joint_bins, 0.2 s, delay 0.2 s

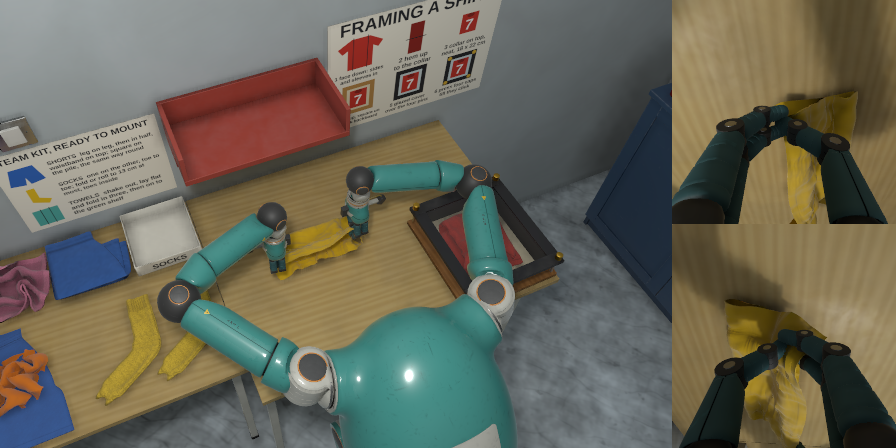R joints 124 56 -72 103 96 -94 -106, 517 -76 75, 6 0 -100, -100 -2 -6, 0, tips 0 -2 142, 12 2 144, -12 6 145. L joints 128 73 -80 113 -79 88 59, 497 169 75, 6 0 -100, 98 -17 6, 0, tips 0 -1 141, 12 -3 144, -12 -3 144. Torso joints 287. Base. Camera -378 395 1491, 53 -25 -81, -41 -91 1

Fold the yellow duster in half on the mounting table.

123 127 126 128 127 131 128 0 128 128 128 128 128 128 128 128 128 124 127 124 128 127 123 128 0 128 128 128 128 128 128 128 128 128 131 128 128 128
